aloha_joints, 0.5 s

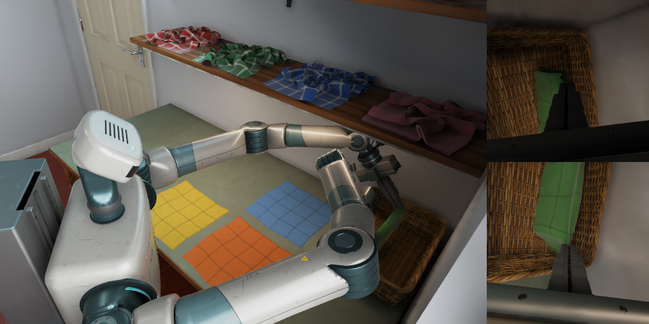R joints 105 1 -100 78 -107 99 -145, 731 0 934, 47 -38 -80, 46 -66 59, 2. L joints 89 25 -76 59 92 -59 69, 894 115 932, 48 -49 -73, 42 -60 68, 2. Torso joints 542. Base. Camera 208 -545 1647, 20 79 -58, 98 -21 4
[1.560, 0.445, -1.323, 1.037, 1.614, -1.034, 1.199, 0.01, 1.840, 0.025, -1.740, 1.364, -1.874, 1.737, -2.525, 0.01, 0.542, 0.000, 0.000, 0.000]

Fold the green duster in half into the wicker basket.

[1.567, 0.339, -1.334, 0.884, 1.640, -1.011, 1.139, 0.00, 1.856, -0.009, -1.843, 1.240, -1.839, 1.734, -2.592, 0.00, 0.542, 0.000, 0.000, 0.000]
